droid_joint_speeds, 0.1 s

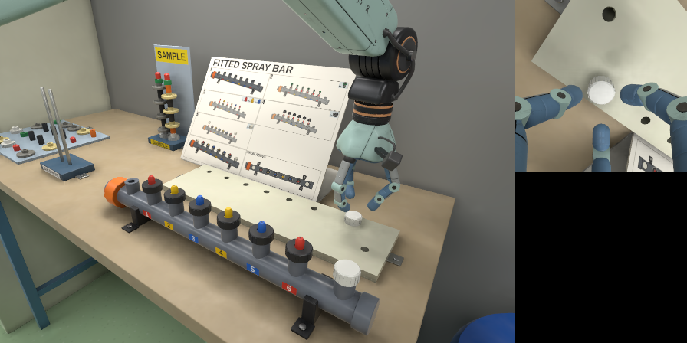R joints 13 54 58 2 63 -115, 624 -151 62, -1 0 -100, -18 98 1, 41, tips 0 -28 146, 25 14 147, -25 15 146. Torso joints 287. Base. Camera 118 -289 353, 73 52 -43, 58 -81 1

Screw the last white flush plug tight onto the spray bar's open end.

[0.00, 0.00, -0.01, 0.00, 0.00, 0.00, 0.71, 0.000, 0.000, 0.000, 0.000, 0.000, 0.000, 0.000, 0.000, 0.000, 0.000, 0.000, 0.000, 0.00]
